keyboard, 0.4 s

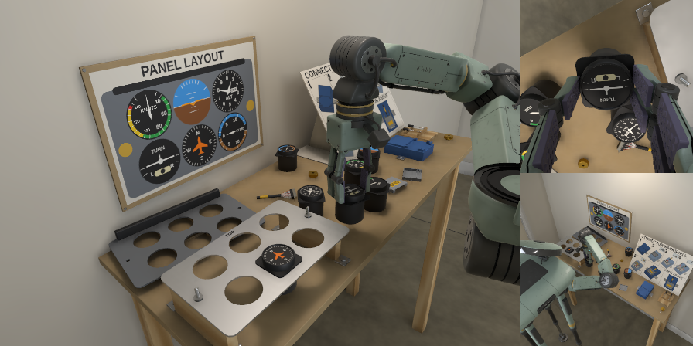R 155 345 595, 0 100 0, -94 0 -35, 53. Base. Camera 459, -3 45 89, 100 7 0

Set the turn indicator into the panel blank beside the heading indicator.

> a57 r58 s56 q6 x10
